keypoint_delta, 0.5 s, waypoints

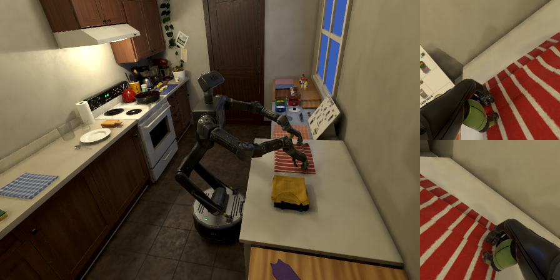R 493 945 1210, 4 100 7, 97 -3 -24, 19, tips 15 31 123, 21 64 125, 4 67 125, -13 66 121, -28 68 109. L 557 948 1482, 1 100 -7, -97 3 25, 23, tips 15 -28 124, 21 -65 125, 4 -67 125, -12 -66 122, -28 -68 109. Base. Camera 1795, -6 49 87, 99 11 0

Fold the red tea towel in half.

R501513500495499501504499499t500497501i500502501m500499501r500500500l500500500 L499512500496500501505500499t499500501i500499501m500501500r500499500l500500500 B500500500
